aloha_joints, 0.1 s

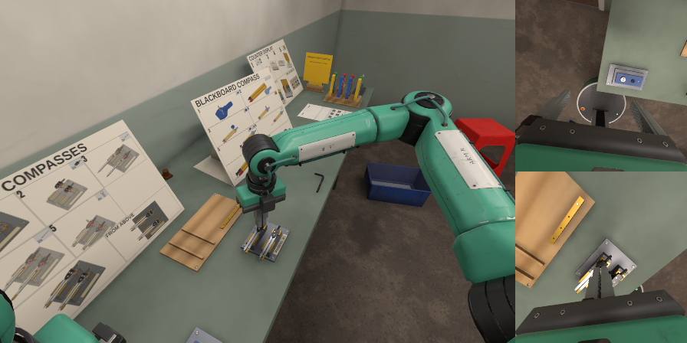R joints 120 63 -120 111 -79 83 81, 529 -364 57, 0 0 -100, -61 -79 0, 2. L joints 119 32 -92 105 118 -97 75, 492 92 238, 0 0 -100, 0 -100 0, 110. Torso joints 463. Base. Camera 325 53 579, 36 -70 -61, -89 -46 0
[2.085, 0.550, -1.598, 1.836, 2.058, -1.686, 1.309, 1.00, 2.090, 1.104, -2.099, 1.930, -1.380, 1.444, 1.413, 0.02, 0.463, 0.000, 0.000, 0.000]

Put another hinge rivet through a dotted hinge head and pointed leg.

[2.085, 0.551, -1.598, 1.836, 2.058, -1.686, 1.309, 1.00, 2.082, 1.121, -2.095, 1.933, -1.383, 1.420, 1.402, 0.00, 0.463, 0.000, 0.000, 0.000]
